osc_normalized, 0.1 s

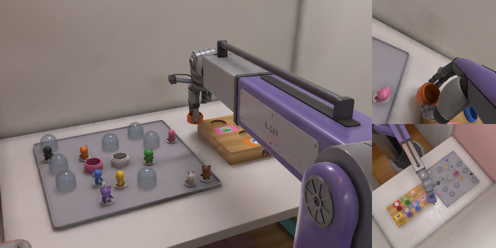R 607 -572 82, 0 0 -100, 55 -84 0, 42, tips 15 16 122, 24 72 123, 7 73 123, -8 28 66, -17 31 57. Base. Camera 60 447 605, 44 -78 -43, -87 -49 0

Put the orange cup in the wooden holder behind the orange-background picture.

[-0.142, -0.025, 0.004, 0.000, 0.000, 0.000, 0.41, 0.000, 0.000, 0.000, 0.000, 0.000, 0.000, 0.000, 0.000, 0.000, 0.000, 0.000, 0.000, 0.000, 0.000, 0.000, 0.000, 0.000, 0.000]
